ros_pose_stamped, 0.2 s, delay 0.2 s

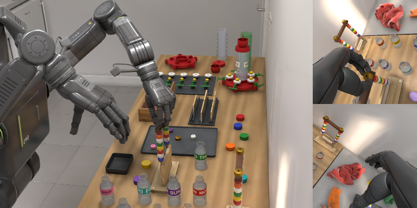R 436 -303 432, 0 0 -100, 100 0 0, 96, tips 15 -12 123, 21 106 124, 4 106 125, -13 107 122, -28 104 102. L 485 67 246, -1 1 -100, -71 70 1, 13, tips 15 -31 124, 24 -59 125, 6 -60 125, -10 -40 58, -21 -40 53. Base. Camera 745 -1080 914, -20 87 -46, 98 20 -5
right_pose: {position: {x: 0.4362, y: -0.3031, z: 0.4318}, orientation: {x: 0.707, y: 0.707, z: -0.001, w: 0.000}}
right_gripper: {position: 0.0960}
right_thumb: {thumb_x: 0.0150, thumb_y: -0.0120, thumb_z: 0.1231}
right_index: {index_x: 0.0211, index_y: 0.1056, index_z: 0.1242}
right_middle: {middle_x: 0.0040, middle_y: 0.1063, middle_z: 0.1253}
right_ring: {ring_x: -0.0125, ring_y: 0.1067, ring_z: 0.1216}
right_little: {little_x: -0.0281, little_y: 0.1044, little_z: 0.1022}
left_pose: {position: {x: 0.4845, y: 0.0674, z: 0.2456}, orientation: {x: 0.384, y: -0.923, z: -0.004, w: 0.001}}
left_gripper: {position: 0.0130}
left_thumb: {thumb_x: 0.0145, thumb_y: -0.0313, thumb_z: 0.1238}
left_index: {index_x: 0.0239, index_y: -0.0587, index_z: 0.1246}
left_middle: {middle_x: 0.0064, middle_y: -0.0601, middle_z: 0.1249}
left_ring: {ring_x: -0.0097, ring_y: -0.0402, ring_z: 0.0583}
left_little: {little_x: -0.0214, little_y: -0.0404, little_z: 0.0527}
base: {forward: 0.0000, left: 0.0000, turn_left: 0.000}

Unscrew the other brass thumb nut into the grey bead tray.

right_pose: {position: {x: 0.4361, y: -0.3035, z: 0.4317}, orientation: {x: 0.707, y: 0.707, z: -0.001, w: 0.000}}
left_pose: {position: {x: 0.4842, y: 0.0666, z: 0.2456}, orientation: {x: 0.699, y: -0.715, z: -0.005, w: 0.003}}
left_gripper: {position: 0.0000}
left_thumb: {thumb_x: 0.0181, thumb_y: -0.0549, thumb_z: 0.1149}
left_index: {index_x: 0.0219, index_y: -0.0487, index_z: 0.1209}
left_middle: {middle_x: 0.0056, middle_y: -0.0471, middle_z: 0.1191}
left_ring: {ring_x: -0.0106, ring_y: -0.0417, ring_z: 0.0560}
left_little: {little_x: -0.0216, little_y: -0.0418, little_z: 0.0506}
